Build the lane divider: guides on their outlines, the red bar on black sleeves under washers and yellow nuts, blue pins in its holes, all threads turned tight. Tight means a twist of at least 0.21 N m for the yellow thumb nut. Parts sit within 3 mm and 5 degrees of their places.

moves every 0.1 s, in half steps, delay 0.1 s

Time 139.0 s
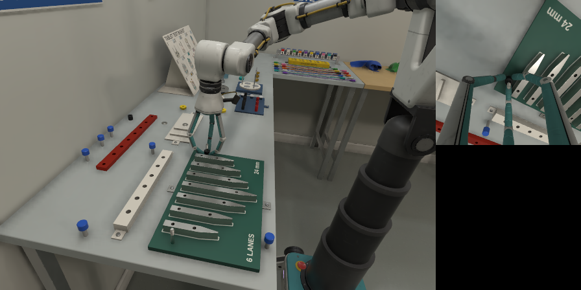C533 R498613415500600500482500402018t500486698i513509699m486509699e553527487

Rt500497500
Rt500497501m499500500
Ri501500500
hold
R501486498
R501468498
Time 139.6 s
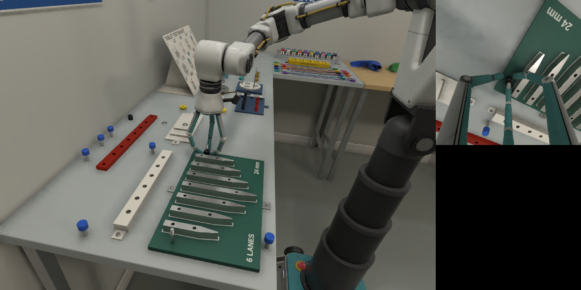C533 R498613415500600500482500402024t500481699i516509699m484509699e552527487

R500436498
R501402498e492452516
R501390498e489444515
R501404498
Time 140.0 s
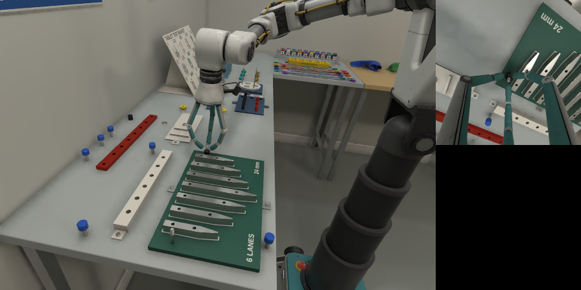C533 R498604415500600500482500402024t500481699i516509699m484509699e552523488

R503436497
R501466498
R501486498
hold
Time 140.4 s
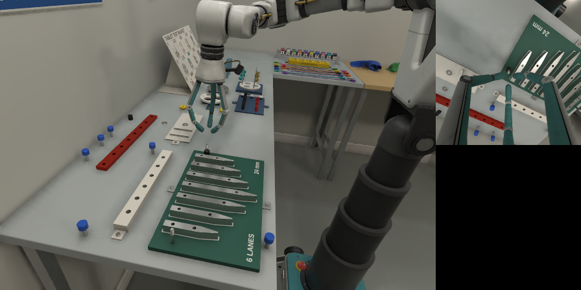C533 R498591415500600500482500402024t500481699i516509699m484509699e550516490

hold
B500500501
B502499508
B506497521
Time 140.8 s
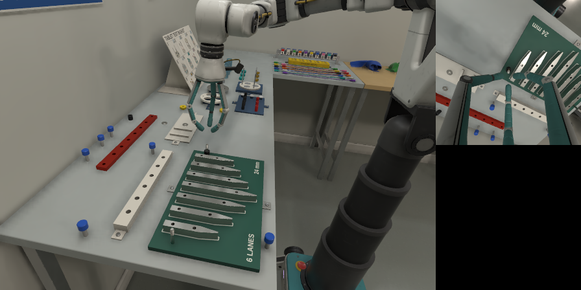C533 R498591414500600500482500402024t500481699i516509699m484509699e550516489

B510494535
B513492548
B516491559
B518490566
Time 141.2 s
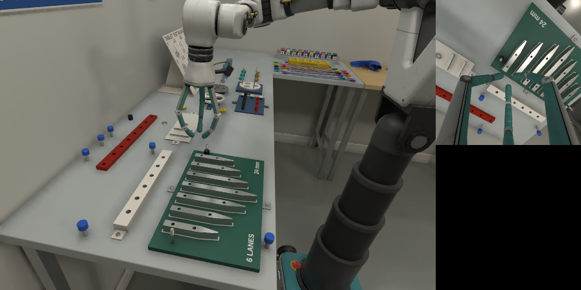C533 R490591403500600500494500400024t500481699i516509699m484509699e536516485

B519490570
B519490571
B518491568
B517491561
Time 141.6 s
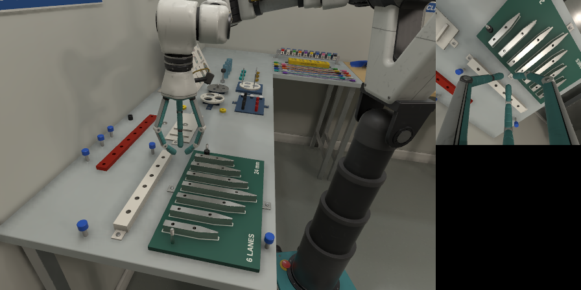C533 R480591381500600500516500401024t500481699i516509699m484509699e508516471

B514492551
B511494540
B507496526
B503498511
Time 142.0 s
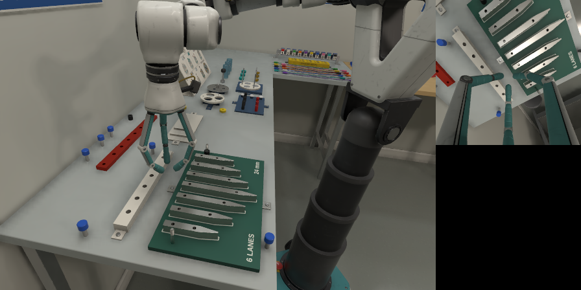C533 R476591365500600500530500405024t500481699i516509699m484509699e489516456

hold
hold
hold
hold
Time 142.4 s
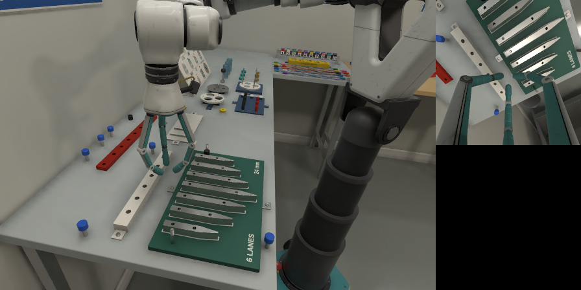C533 R476591364500600500531500405024t500481699i516509699m484509699e486516454

hold
hold
R495498515t500498500i503501500m497501500
R485498534
R471498568500500502500t500498500
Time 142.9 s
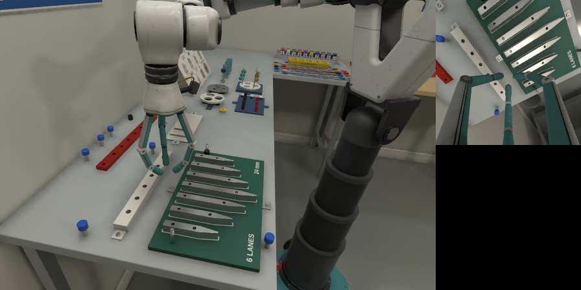C533 R476591364500600500531500405026t500480699i517510699m483510699e487516455

R459498596
R449498617501500504500
R447498623501500504500
R445498626501498504500
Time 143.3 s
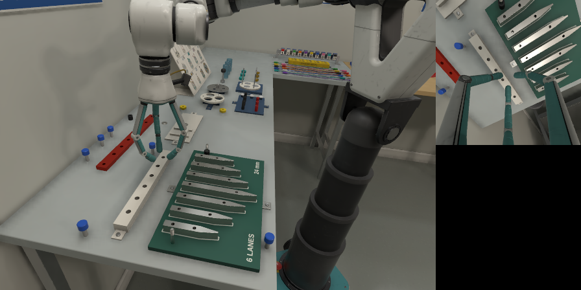C533 R468591379499600500531500405030t500479699i519510699m481510699e490514468

R445498626501498504500e542472591
R444498628501500504500
R444496628501500504500
R444496628503500503500
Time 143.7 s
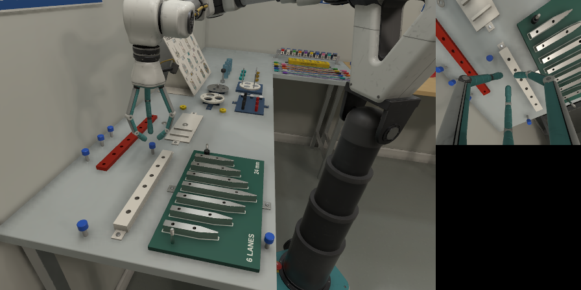C533 R458591402497600500531501405030t500479699i519510699m481510699e497510485

R443496626503500505500
R443498626
R445498626501500504500
R445496626501498504500
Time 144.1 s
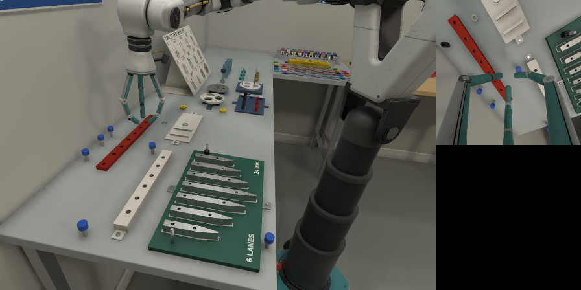C533 R447591425495600501531503405030t500479699i519510699m481510699e505507497

R444496628501498506500
R444496628e531480534
R444498628501500504500
R445498626501500506500
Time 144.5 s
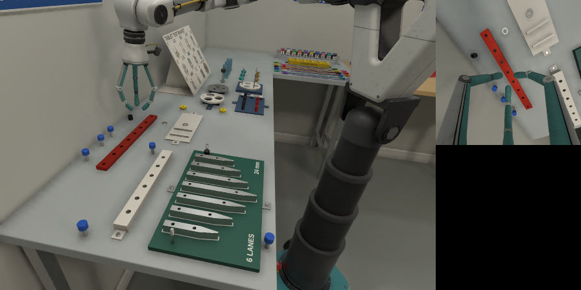C533 R436591447493600501532503405030t500479699i519510699m481510699e512504504

R448506621
R454518603
R464532582503500503500
R479538550
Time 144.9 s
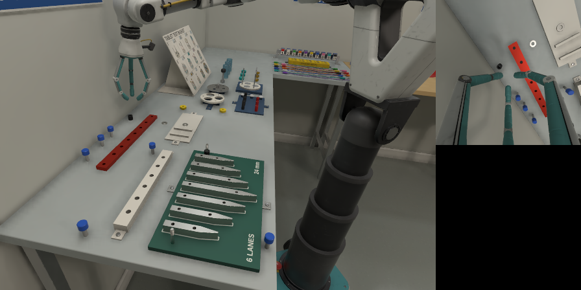C533 R426593469491600501532504405030t500479699i519510699m481510699e515503507

R491534525
R498520509
R502508501
hold
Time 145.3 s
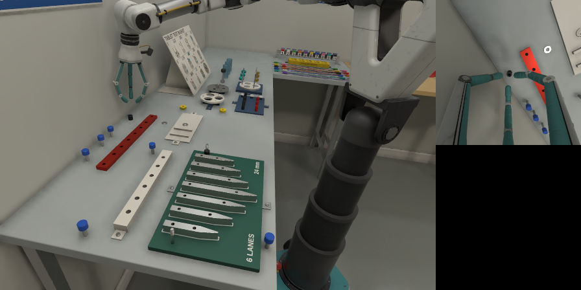C533 R423599476490599502532505405030t500479699i519510699m481510699e515505507

R503498497
hold
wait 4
R503494497
hold
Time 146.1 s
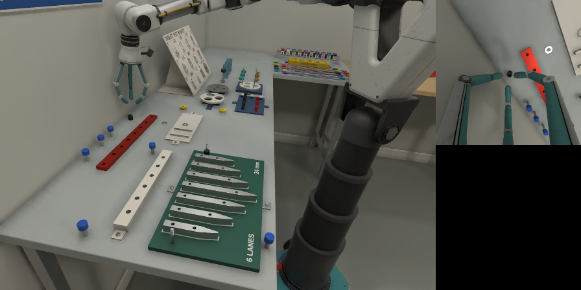C533 R423599476490599502532505405030t500479699i519510699m481510699e515505507

R503494497
hold
hold
R496502491500500502500
R491512486501500506500
